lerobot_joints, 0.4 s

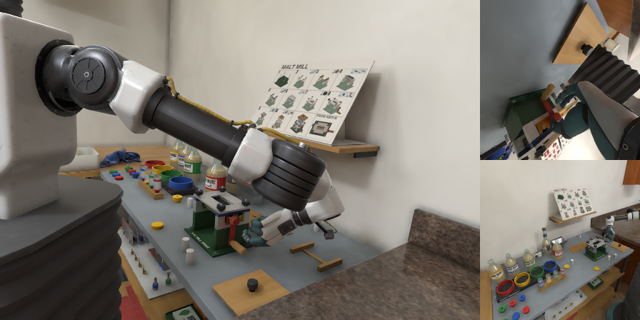R joints -10 70 80 129 -88 145, 332 -421 103, 60 76 -24, -73 41 -55, 34, tips 16 22 124, 24 72 125, 7 71 125, -10 40 62, -21 39 57. Torso joints 418. Base. Camera -455 -493 471, 96 15 -22, 18 -98 8
{"j1.pos": -9.9, "j2.pos": 69.7, "j3.pos": 80.0, "j4.pos": 129.4, "j5.pos": -88.4, "j6.pos": 144.6, "grip.pos": 36, "thumb_x.pos": 15.8, "thumb_y.pos": 22.3, "thumb_z.pos": 124.1, "index_x.pos": 23.6, "index_y.pos": 72.3, "index_z.pos": 125.2, "middle_x.pos": 6.8, "middle_y.pos": 71.4, "middle_z.pos": 125.0, "ring_x.pos": -9.9, "ring_y.pos": 40.1, "ring_z.pos": 62.4, "little_x.pos": -21.3, "little_y.pos": 39.1, "little_z.pos": 57.2, "t1.pos": 418.4, "forward.pos": 0.0, "left.pos": 0.0, "turn_left.pos": 0.0}

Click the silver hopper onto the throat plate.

{"j1.pos": 4.6, "j2.pos": 60.8, "j3.pos": 79.4, "j4.pos": 99.9, "j5.pos": -94.1, "j6.pos": 125.6, "grip.pos": 35, "thumb_x.pos": 15.6, "thumb_y.pos": 22.7, "thumb_z.pos": 124.1, "index_x.pos": 23.4, "index_y.pos": 72.0, "index_z.pos": 125.1, "middle_x.pos": 6.9, "middle_y.pos": 72.0, "middle_z.pos": 125.1, "ring_x.pos": -9.9, "ring_y.pos": 40.6, "ring_z.pos": 64.7, "little_x.pos": -21.4, "little_y.pos": 39.2, "little_z.pos": 59.0, "t1.pos": 418.3, "forward.pos": 0.1, "left.pos": 0.0, "turn_left.pos": 0.0}
